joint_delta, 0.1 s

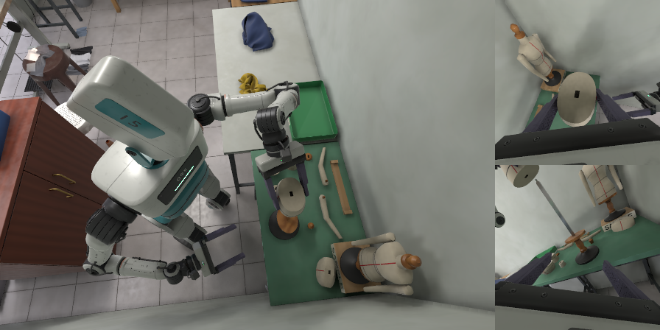R joints -22 31 -9 127 -94 38 -22, 375 -63 919, 52 84 -18, 57 -50 -65, 128. L joints 94 40 -49 114 -95 99 38, 479 110 1218, 53 -34 -78, -55 -83 -1, 87. Torso joints 379. Base. Camera 487 -127 1950, -22 33 -92, 85 52 -2

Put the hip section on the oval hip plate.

R500500500500500500500500 L487503494467480482458490 B500500500
